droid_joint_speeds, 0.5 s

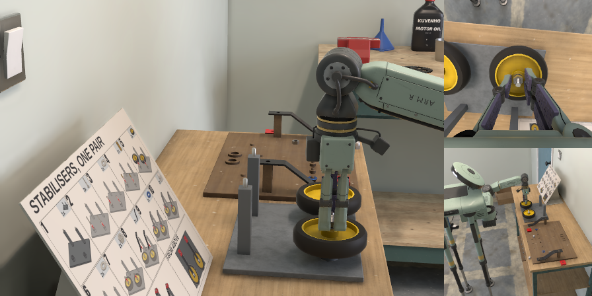R joints -88 101 74 98 76 104 168, 619 298 89, 0 0 -100, 3 100 0, 25. Torso joints 579. Base. Camera 785 1391 551, 2 -95 -30, -100 -2 0

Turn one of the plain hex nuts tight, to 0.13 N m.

[-0.04, 0.17, 0.13, 0.00, -0.13, -0.16, -1.70, 0.80, 0.000, 0.000, 0.000, 0.000]
